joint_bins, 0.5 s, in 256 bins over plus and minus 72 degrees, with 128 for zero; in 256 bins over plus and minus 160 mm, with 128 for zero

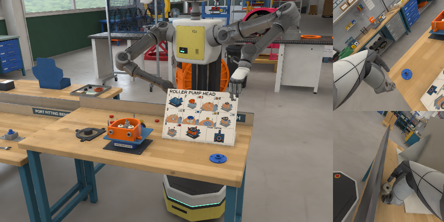R joints 63 27 -105 113 -150 34 -146, 280 44 879, 0 0 -100, -1 100 0, 28, tips 14 20 134, 16 82 135, 7 47 80, -11 44 71. L joints 11 113 -44 132 40 -28 73, 485 485 1160, 0 0 -100, -100 0 0, 23, tips 14 -23 134, 16 -78 135, 7 -47 80, -11 -43 71. Torso joints 913. Base. Camera 1857 1050 1638, -76 -55 -35, -58 82 -2

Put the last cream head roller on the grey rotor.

128 128 128 128 128 128 128 40 129 134 128 128 120 128 128 128 128 128 128 128 128 128 128 128 128 128 128 58 128 128 128 128 128 128 128 128 128 128 128 128 128 128 128 128
